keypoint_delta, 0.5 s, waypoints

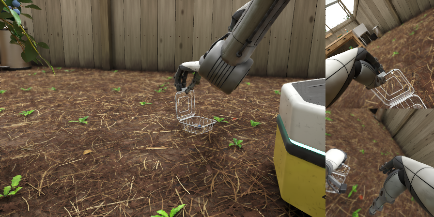R 300 61 1211, 0 100 0, -51 0 86, 104, tips 9 -10 133, 25 112 135, 7 113 135, -11 113 131. L 91 252 1199, -27 93 26, 67 37 -65, 7, tips 17 -39 134, 25 -61 135, 6 -62 135, -11 -62 132. Camera 407, 0 27 96, 100 -1 0

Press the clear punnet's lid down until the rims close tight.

L492519508553514448510514489t497516500i500483501m500484500r500483500
